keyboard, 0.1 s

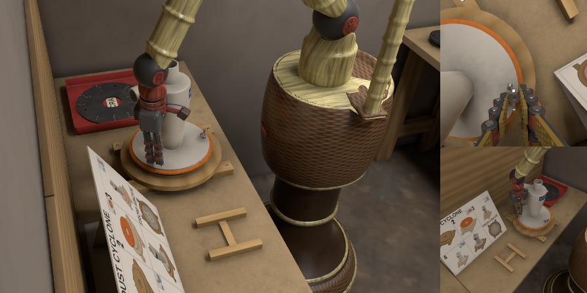R -133 875 975, 0 100 5, -18 5 -98, 15. Camera 992, 3 65 76, 100 -5 0

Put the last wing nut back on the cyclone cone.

> d2 f1 w1 x15
